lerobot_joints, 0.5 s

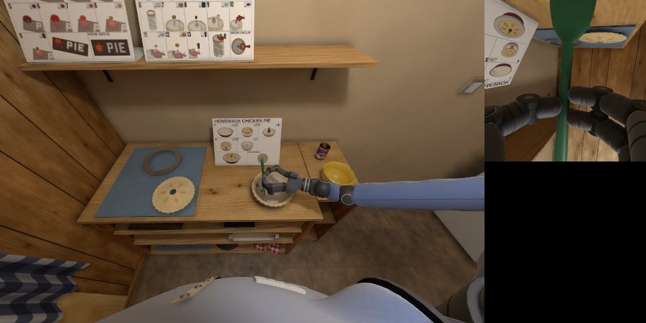R joints 71 65 -122 121 23 15 -35, 601 -107 196, 35 93 -13, -93 36 -1, 5, tips 0 -16 159, 15 12 160, -15 12 161. Torso joints 863. Base. Head 0 49. Camera 134 -9 836, 66 0 -75, 0 -100 -1
{"j1.pos": 70.7, "j2.pos": 64.7, "j3.pos": -121.7, "j4.pos": 120.9, "j5.pos": 23.3, "j6.pos": 14.9, "j7.pos": -34.9, "grip.pos": 3, "thumb_x.pos": 0.0, "thumb_y.pos": -15.5, "thumb_z.pos": 159.2, "index_x.pos": 15.2, "index_y.pos": 12.1, "index_z.pos": 160.4, "middle_x.pos": -15.2, "middle_y.pos": 12.5, "middle_z.pos": 160.8, "t1.pos": 863.0, "forward.pos": 0.0, "left.pos": 0.0, "turn_left.pos": 0.0, "pan.pos": 0.0, "tilt.pos": 48.6}

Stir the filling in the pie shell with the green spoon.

{"j1.pos": 70.7, "j2.pos": 64.7, "j3.pos": -121.7, "j4.pos": 120.9, "j5.pos": 23.3, "j6.pos": 15.0, "j7.pos": -34.8, "grip.pos": 0, "thumb_x.pos": 0.0, "thumb_y.pos": 0.4, "thumb_z.pos": 147.2, "index_x.pos": 15.2, "index_y.pos": 1.2, "index_z.pos": 154.8, "middle_x.pos": -15.2, "middle_y.pos": 0.4, "middle_z.pos": 154.7, "t1.pos": 862.9, "forward.pos": 0.0, "left.pos": -0.1, "turn_left.pos": 0.0, "pan.pos": 0.0, "tilt.pos": 48.5}
